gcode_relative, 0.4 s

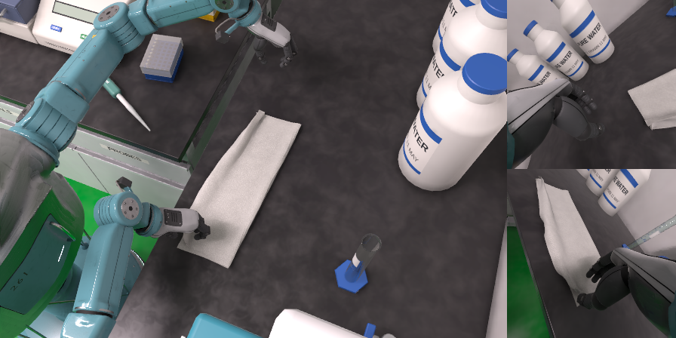R 420 194 45, -5 -3 -100, 87 49 -5, 36, tips 15 21 124, 21 72 126, 4 72 126. L 457 654 145, 0 0 -100, -97 -25 0, 30, tips 15 -24 124, 21 -70 125, 4 -69 125. Camera 730 -61 1037, -20 41 -89, 92 38 -4

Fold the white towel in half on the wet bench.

T1 G91 G1 X0.3 Y-29.1 Z54.8 A0.0 B0.0 C0.0 S36.4
